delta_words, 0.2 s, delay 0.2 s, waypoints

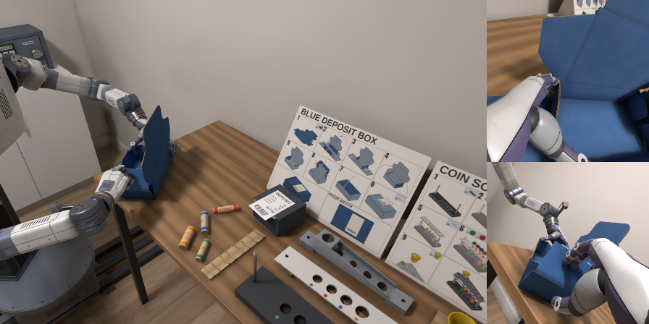R -380 687 827, 6 74 66, 7 -67 74, 56, tips 15 11 124, 24 82 126, 6 82 125, -10 40 66, -21 39 60. L -345 722 1068, -3 60 -80, -99 -13 -6, 96, tips 23 27 114, 21 -122 114, 4 -122 116, -12 -115 117, -28 -112 97. Base. Camera 1553, 0 58 81, 100 0 0

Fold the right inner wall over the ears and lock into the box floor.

R right 5 up 1 away 30 cw 3 open 1t500500500i500500500m499499500r500500500l500500499 L right 1 down 5 away 1 tipaway 1 tipright 1t492498501i500501501m500502500r500500500l500500500 B500500499
